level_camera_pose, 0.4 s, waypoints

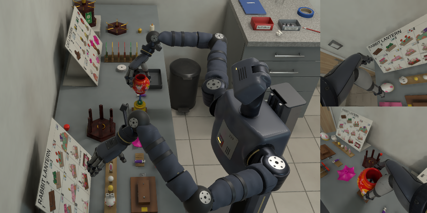R -29 1220 1483, 17 91 -37, -92 2 -39, 81, tips 15 -4 125, 24 92 126, 6 91 125, -10 43 56, -22 42 51. L -120 1087 866, 0 100 0, 94 0 35, 96, tips 15 12 123, 21 -106 124, 4 -106 125, -13 -107 122, -28 -104 102. Base. Camera 1429, 4 68 73, 100 -6 0
R493805621517591463408502461081t500500500i500500500m500500500r500500500l500500500 L470772467500600500594500535096t500500500i500500500m500500500r500500500l500500500 B500500500

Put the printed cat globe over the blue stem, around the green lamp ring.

R493821621517592463408501461067t499518502i499495501m500488499
